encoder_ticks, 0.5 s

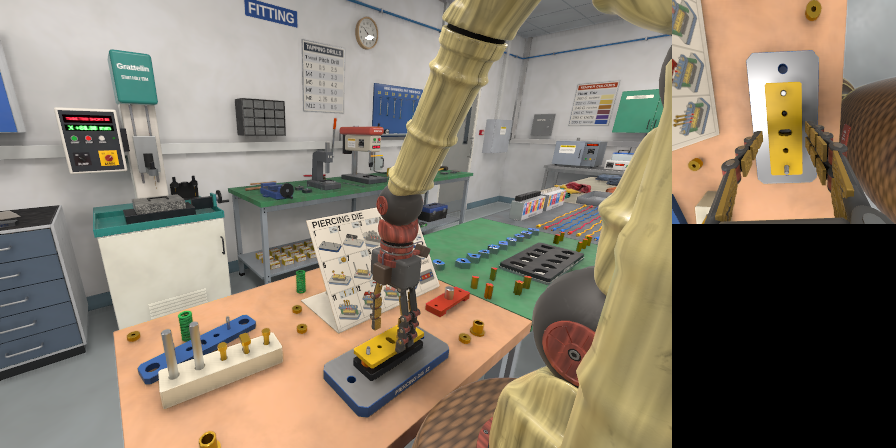R joints 6 -10 41 121 0 28 -104, 377 -35 91, 1 0 -100, -99 -15 -1, 68. Torso joints 240. Base. Camera -44 337 496, 83 -47 -29, -49 -87 1
2115,1935,2509,3425,2050,2365,859,68,240,0,0,2048

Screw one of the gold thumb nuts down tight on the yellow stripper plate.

2028,2024,2465,3299,2051,2448,965,44,240,0,0,2048
